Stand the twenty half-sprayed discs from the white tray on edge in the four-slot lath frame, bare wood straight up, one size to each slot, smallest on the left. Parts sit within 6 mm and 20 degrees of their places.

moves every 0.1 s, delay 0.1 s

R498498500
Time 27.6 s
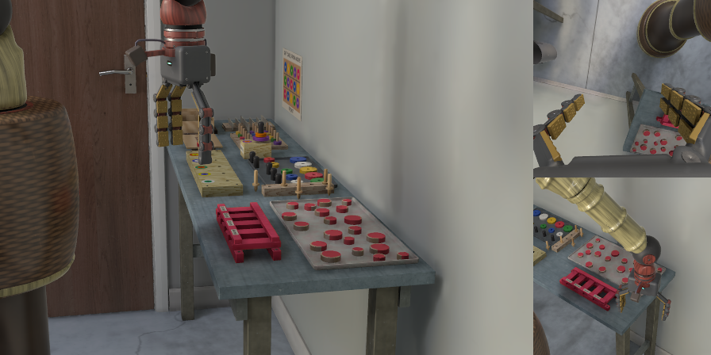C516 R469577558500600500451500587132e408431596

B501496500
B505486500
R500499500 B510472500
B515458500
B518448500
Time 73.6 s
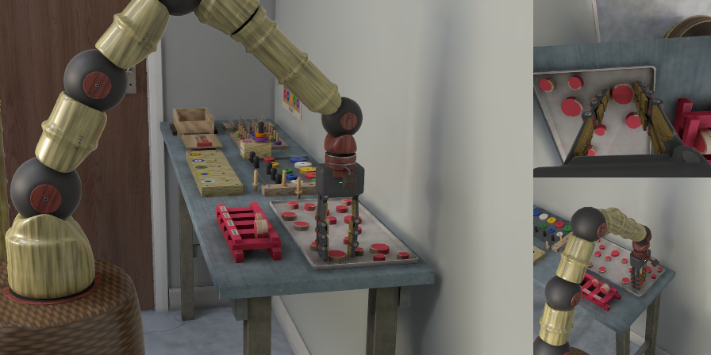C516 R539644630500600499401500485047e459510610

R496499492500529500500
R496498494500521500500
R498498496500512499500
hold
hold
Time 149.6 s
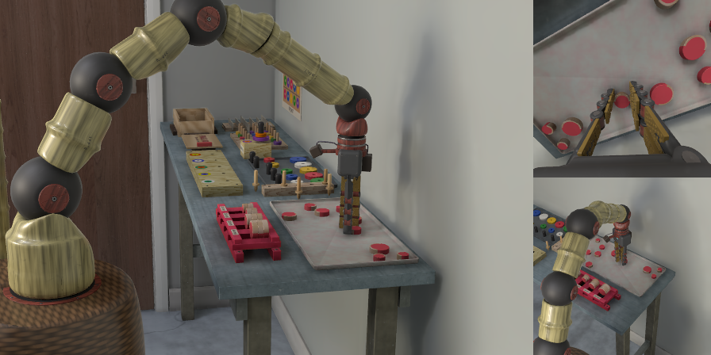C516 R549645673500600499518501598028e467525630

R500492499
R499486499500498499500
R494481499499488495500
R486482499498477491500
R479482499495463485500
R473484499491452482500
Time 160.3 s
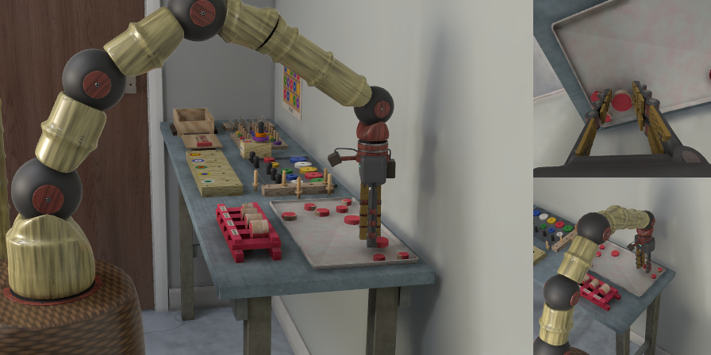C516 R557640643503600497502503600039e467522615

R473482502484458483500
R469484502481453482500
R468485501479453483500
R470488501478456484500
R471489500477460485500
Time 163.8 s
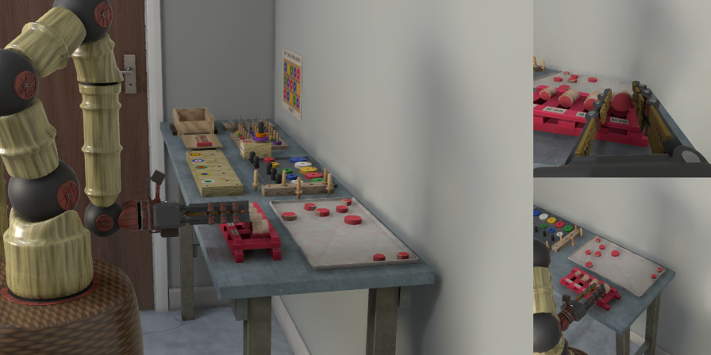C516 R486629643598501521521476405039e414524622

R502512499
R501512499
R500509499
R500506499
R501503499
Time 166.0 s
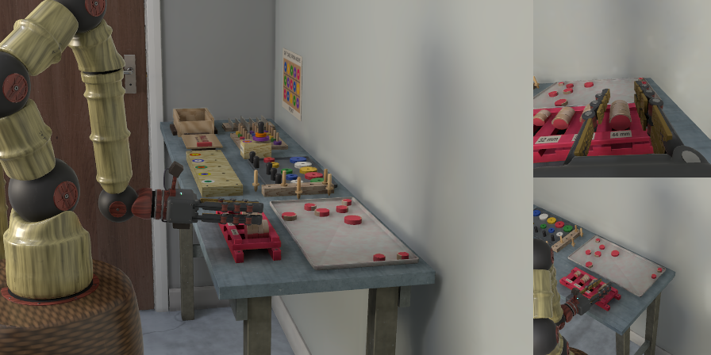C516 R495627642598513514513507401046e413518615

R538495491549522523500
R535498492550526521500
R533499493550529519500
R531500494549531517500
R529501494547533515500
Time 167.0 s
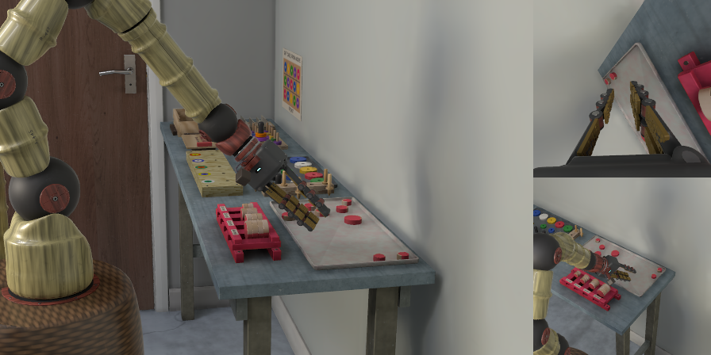C516 R528628636571569488442567545030e413507604

R523503494535545508500
R521504494533547508500
R521504494532548507500
R520504494530550506500
R520504494528551507500
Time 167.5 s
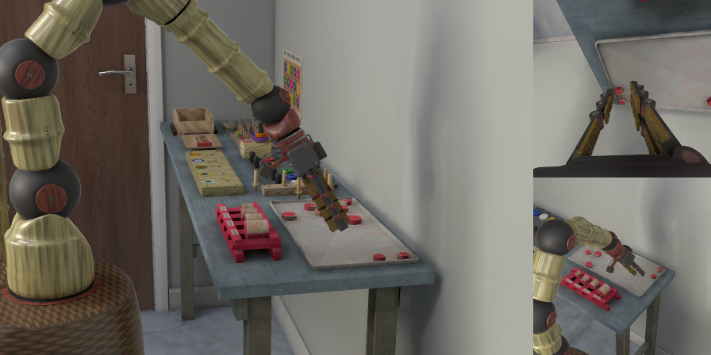C516 R540630634549586485501516599030e429506609

R520504495526553507500
R520505495524554507500
R519505495521555507500
R518505495519556507500
R518506495517556507500
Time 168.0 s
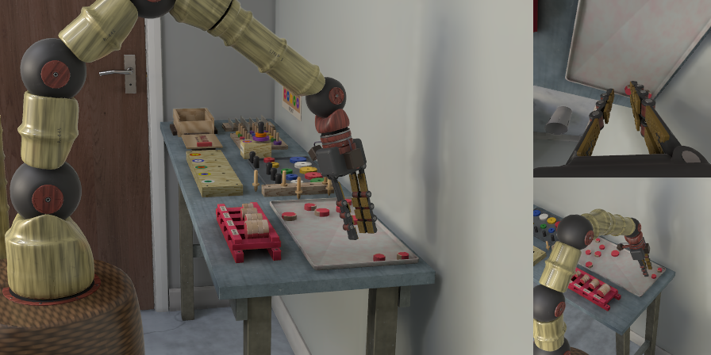C516 R551633631524596489583486554030e446511610

R518507495514556508500
R516507495511553508500
R514507495509547508500
R510507497506537506500
R507507497504526504500
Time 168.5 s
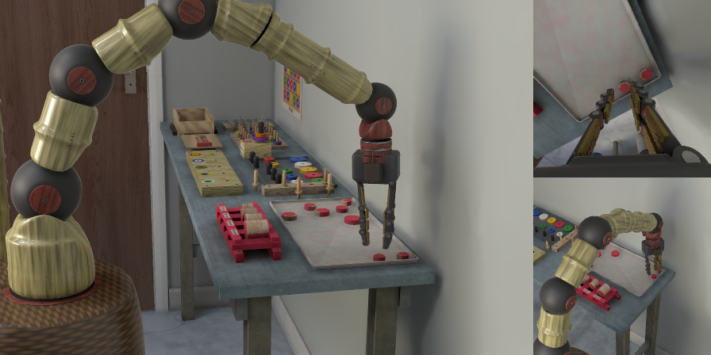C516 R559638629503600498593497465030e464520609

R503504499502514502500
hold
hold
hold
hold
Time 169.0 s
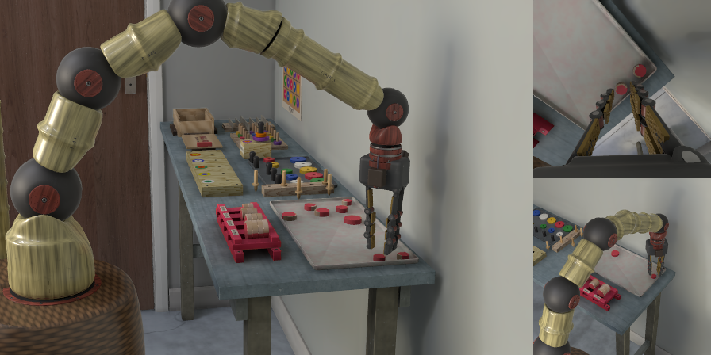C516 R561639629500600500586500448030e468524609

hold
R498499501
hold
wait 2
R499503501
R499507501
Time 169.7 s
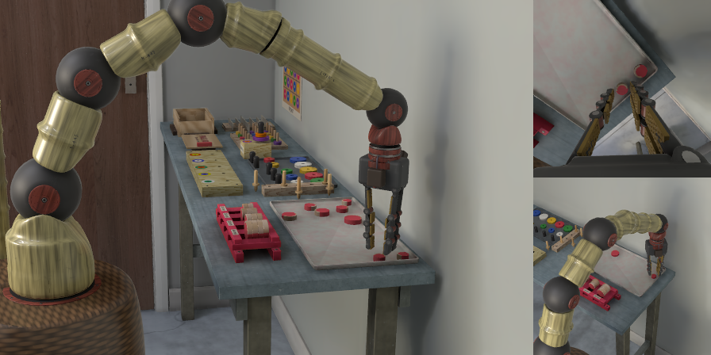C516 R561640629500600500586500449030e468523609

R499509501
R499506500
R497502501
R494499502
R492497504
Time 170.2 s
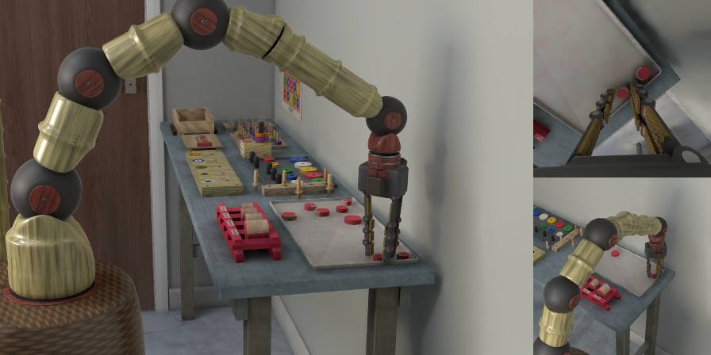C516 R560644629500600500586500449030e469525609

R490498505
R491498505
R493499504
R498499503
R502499502
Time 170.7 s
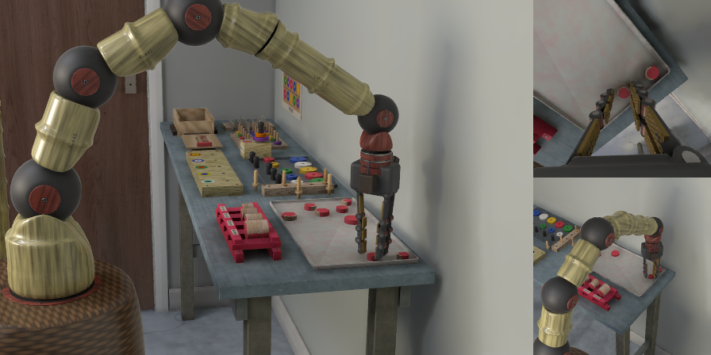C516 R557643632500600500586500449030e467523610

R504499504
R504498506
R503498506
R501498504
hold
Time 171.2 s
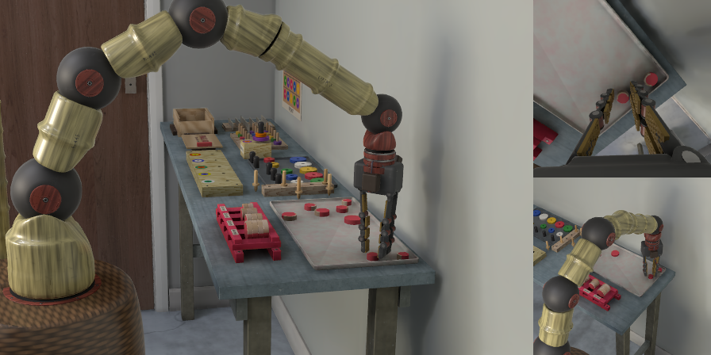C516 R559643634500600500586500449030e468524611

hold
hold
hold
R500498501500498500500
R501499501500496500500
R501502501
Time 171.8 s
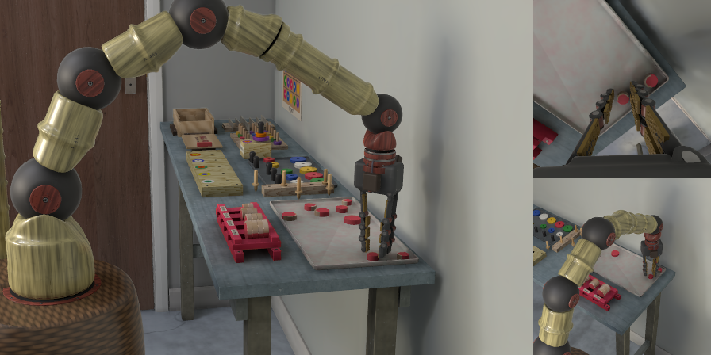C516 R559643634500600500587500450030e468525611

R499504500500498500492
R499503500
hold
hold
hold
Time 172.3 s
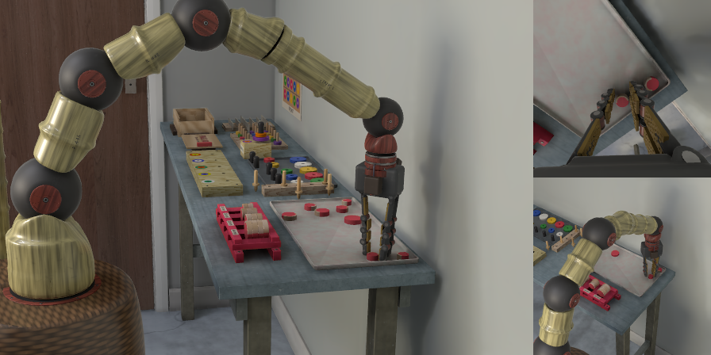C516 R559645635500600500588500453024e469526612

hold
R499498499500500500491
hold
hold
hold
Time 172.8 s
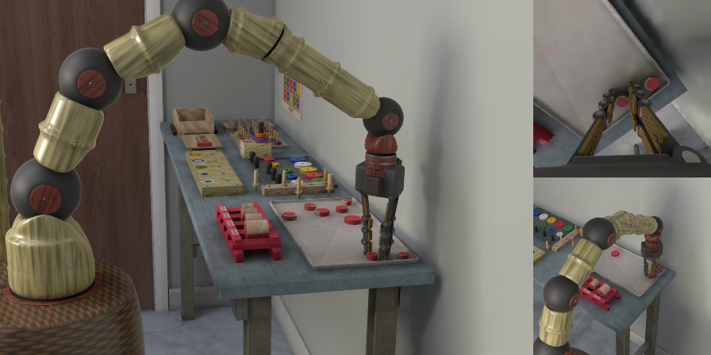C516 R559645634499600500588500453022e469526612

hold
R499499500500500499504
hold
R498498500
hold
hold
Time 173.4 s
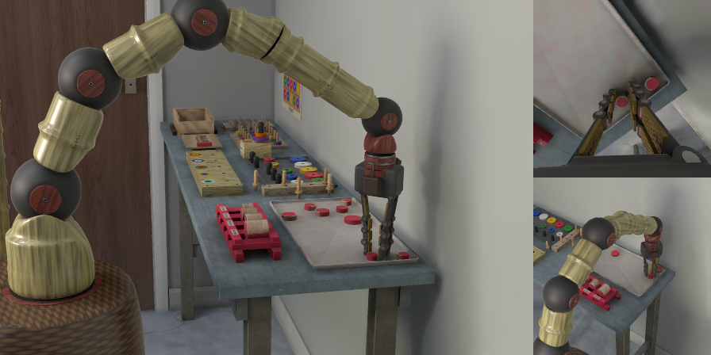C516 R559645634500600500588500453022e469525612

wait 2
R499492500
R498486501499498500500
R495483503498488498500
R490485506497474496500
R485487509495459493500
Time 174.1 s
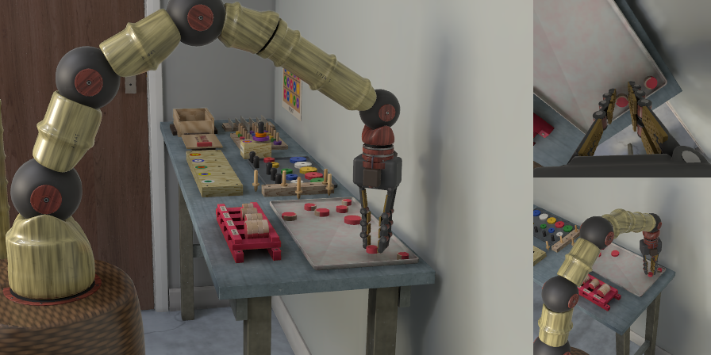C516 R558641635502600498593498462022e467523612

R481488512492448492500
R478489513489443491500
R478490514487442492500
R478491513485442492500
R479492513483442492500
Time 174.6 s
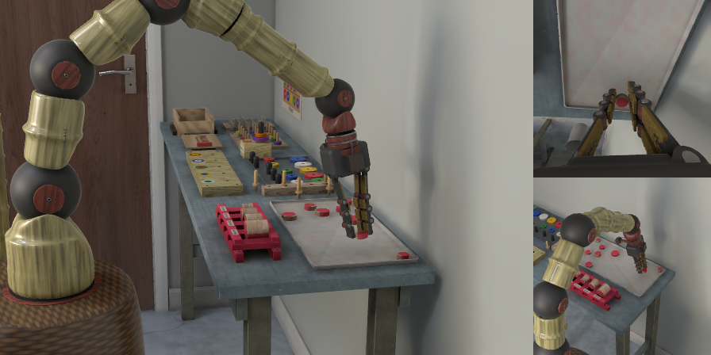C516 R549636642521597492583486554022e451514614

R478492513480443493500
R477492514478444493500
R477493514476446492500
R477493514474447492500
R476493514472448492500
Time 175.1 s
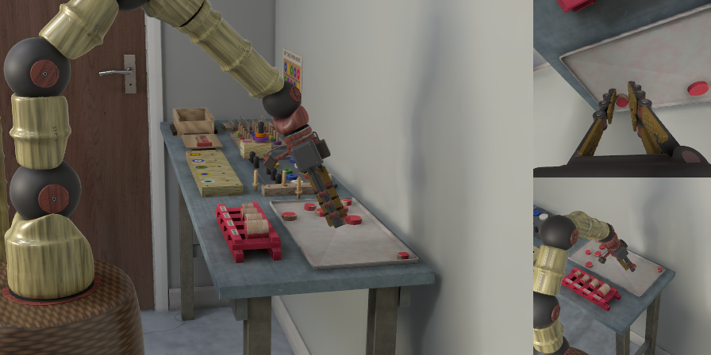C516 R538632649545589489499513599022e435508614

R476493514470449491500
R475494514468451491500
R475494515467452490500
R475494515465454489500
R474494515463456487500
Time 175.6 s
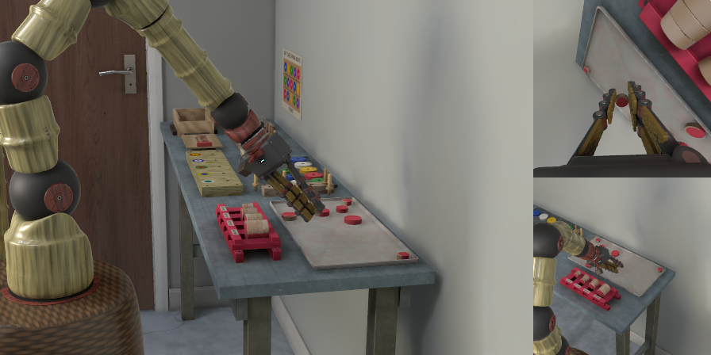C516 R525630657567574494435563543022e421507612

R473494516460458485500
R472495518459459484500
R470495519457462483500e494504509
R468495519456465481500e497504515
R467495521454467479500
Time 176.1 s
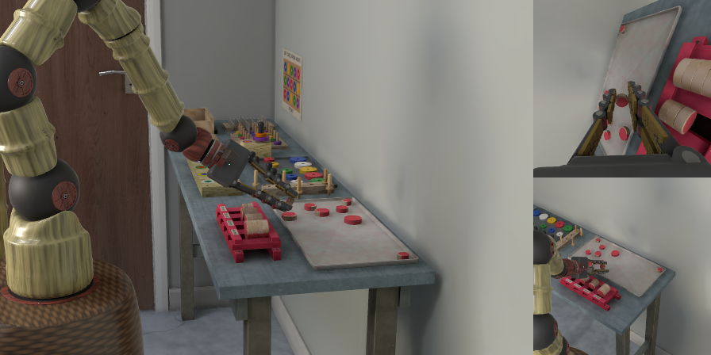C516 R510628666586551504459573445022e413509612

R465497522453470478500
R462498524453475476500
R460498526453479474500
R460501527457484475500
R462503525463489478500
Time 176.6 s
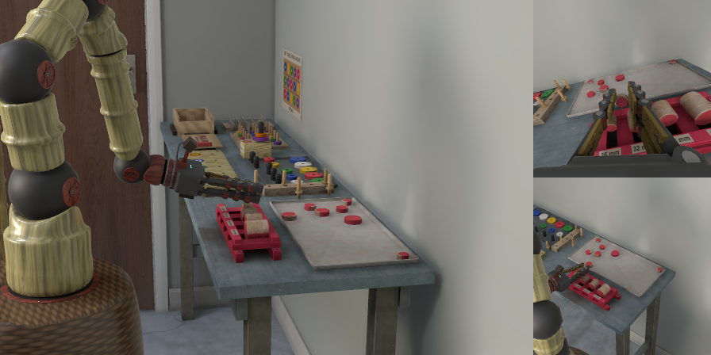C516 R491627679596521517516507402022e412514628

R471508518473494483500
R481511511483497489500
R491508505492499495500
hold
hold
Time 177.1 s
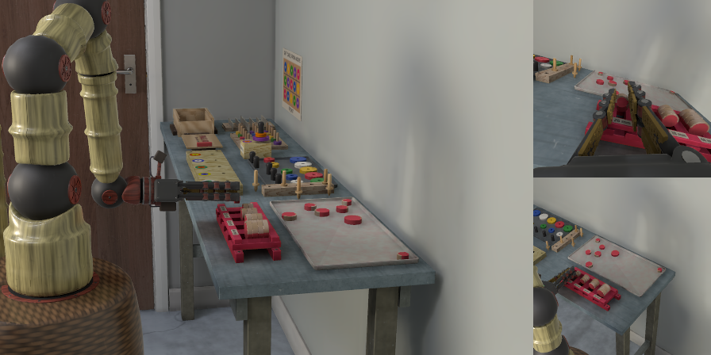C516 R480631687598507521522469408022e408525647

hold
hold
hold
hold
R501499498
hold
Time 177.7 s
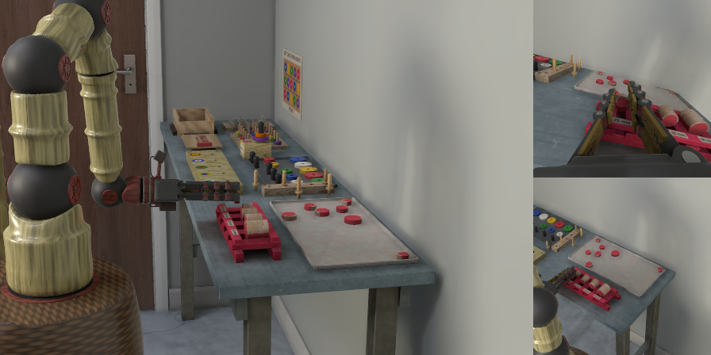C516 R480631687598507520522469407022e408525647

hold
hold
R500502498500500499500
R501506498500500498500
R501508499
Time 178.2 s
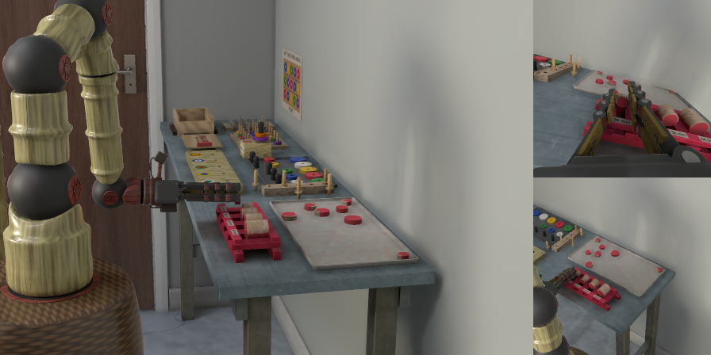C516 R480632686598507520521469407022e408525647

R501507499
R500506499500500500500
R501504499
R502501499
R503500499500500500510
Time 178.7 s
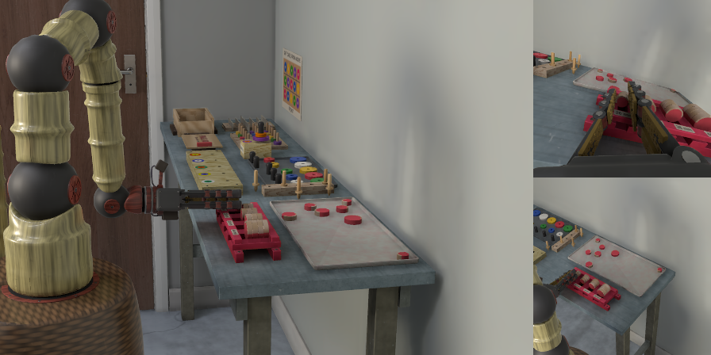C516 R481636687598505520521469407022e410530652

R502499499500500500508
hold
hold
hold
hold
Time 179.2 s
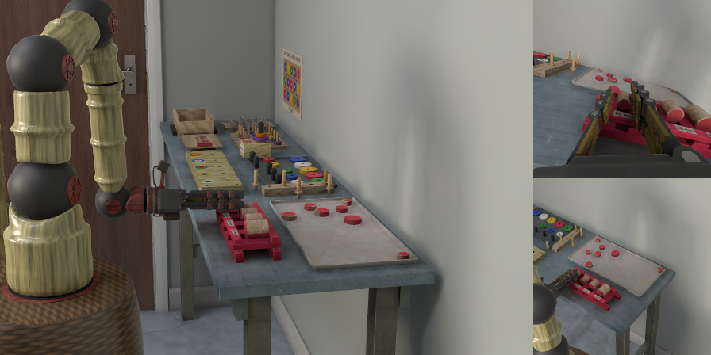C516 R482636687598505520521468407032e410530652

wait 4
R499498498
hold
hold
hold
R500493499
R500486499500500501500
R505480500501499504500
R511478501503498509500
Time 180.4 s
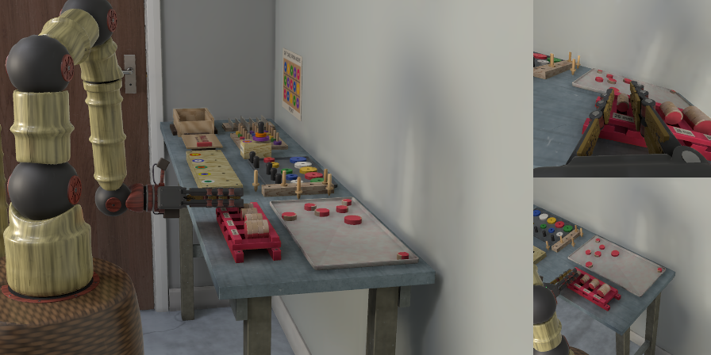C516 R482634687598506520521468408030e410528650

R519483504505498518500
R524489506506499526511
R525494506507503531500
R524498506508507533500
R521501507508511533500
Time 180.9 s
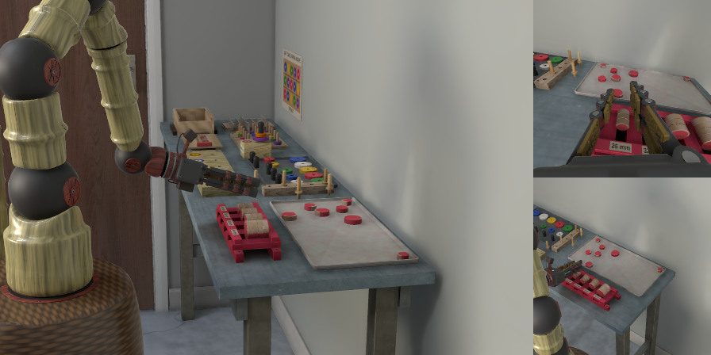C516 R491628689590536522529485406030e412510628

R520502507508514532500
R517502506507514528500
R514502505506514524500
R511502503505514521500
R511502503504514519500
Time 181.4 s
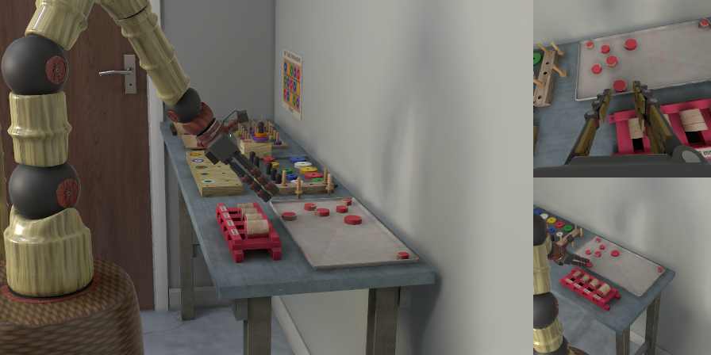C516 R501629693565575512508508401041e418501624

R511504502503515518500
R511505502503516519500
R513506502504520522500
R515508503505523524500
R515511504504526525500
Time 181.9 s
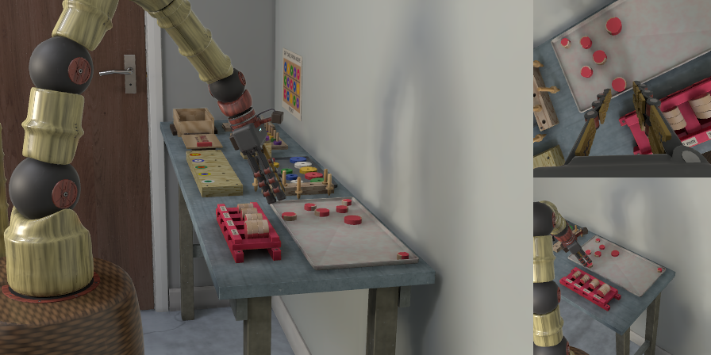C516 R508632695538592502476512404041e429501630

R514512504503526524500
R511513503503521520500
R508512501502515514500
R503508499501508507500
hold
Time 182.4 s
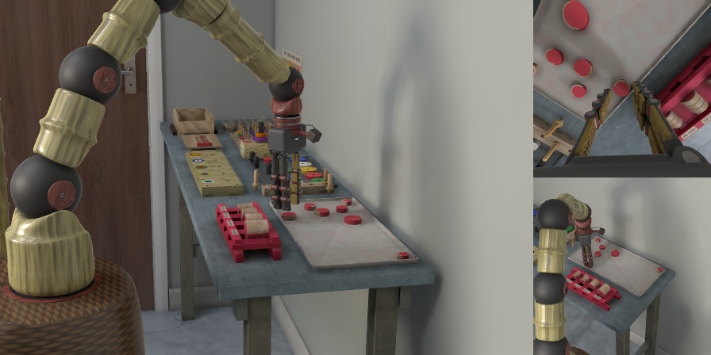C516 R515639697502600499438500421041e448511638

hold
hold
R500503499
R500508499
R499509499
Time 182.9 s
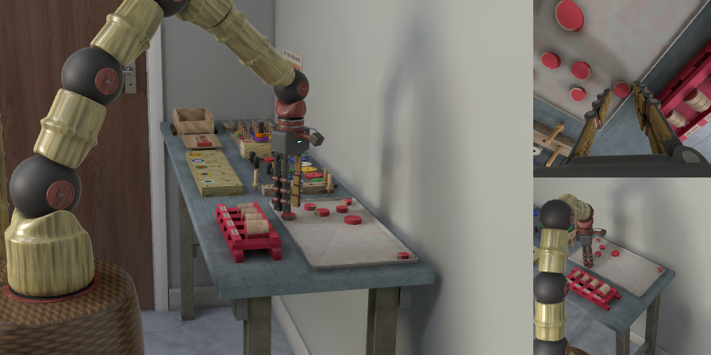C516 R515640697500600500436500423041e449513638

R499506499
R501502500
R503500502
R506499506
R507499508
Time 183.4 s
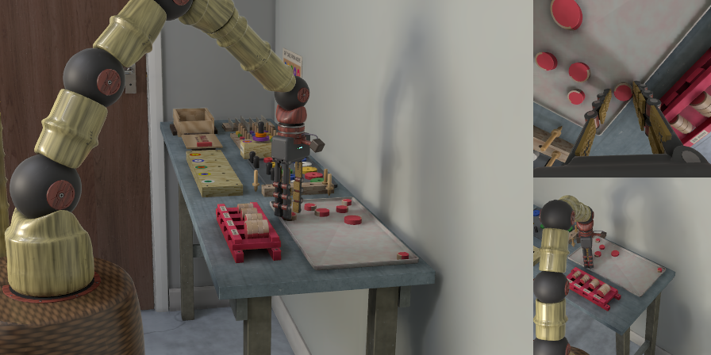C516 R516643698500600500436500423041e451514640

R506498508
R505498505
R503498500
R503498495
R504498493
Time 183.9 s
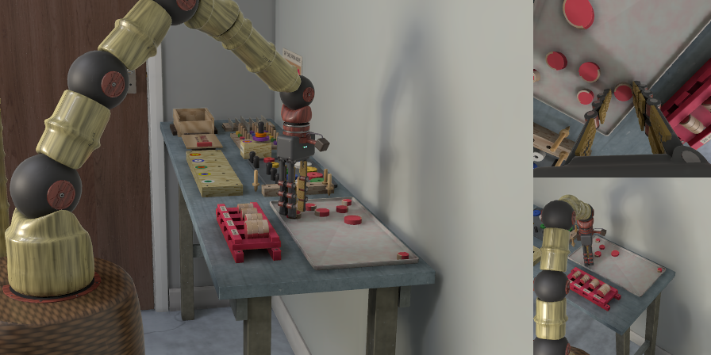C516 R519643701500600499436499423041e453517642

R505498492
R506498494
R504498495
R502498497
hold
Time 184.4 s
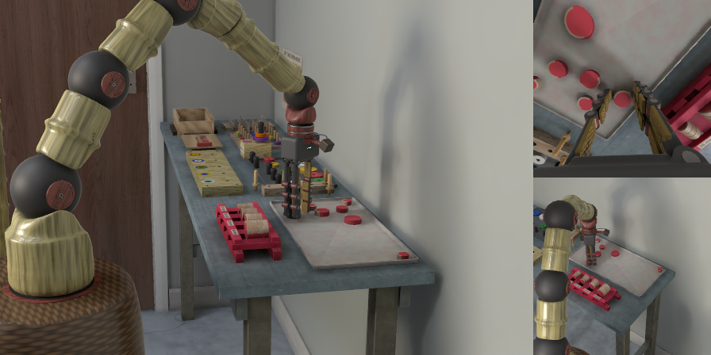C516 R521643698500600500436500423041e454517641

hold
R500498498
R500499497
R499501498
R499504498500500500492
R499503499
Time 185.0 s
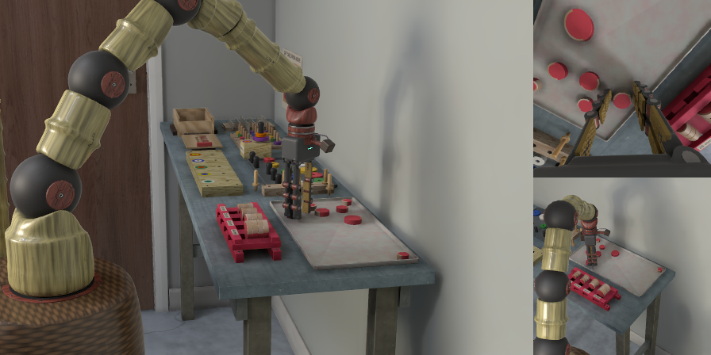C516 R522644698500600500436500423041e454517640

hold
hold
hold
hold
R500498499500500499492
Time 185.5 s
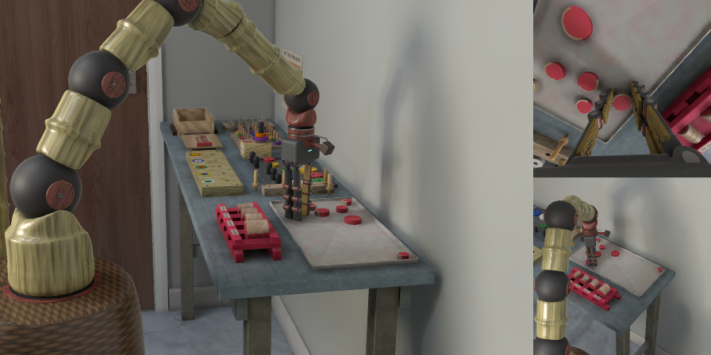C516 R521645698500600499436500423034e454517641

hold
hold
hold
R500498498500500500504
hold
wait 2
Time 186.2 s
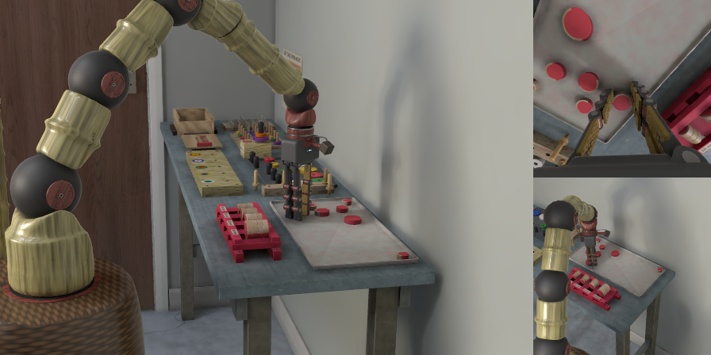C516 R521645698501600499436500423033e454517641

R499499499
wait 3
R500492499
R499485498500499500500
R496478496500494495500
R491478492499489489500
R486477487497482481500
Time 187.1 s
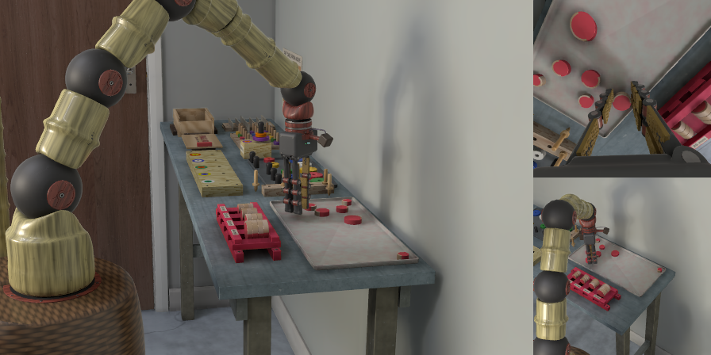C516 R521639697505600499441502420033e451514639

R482478483495477475500
R481481482495476473500
R482485482495479475500
R485489484495483479500
R486491486495485481500
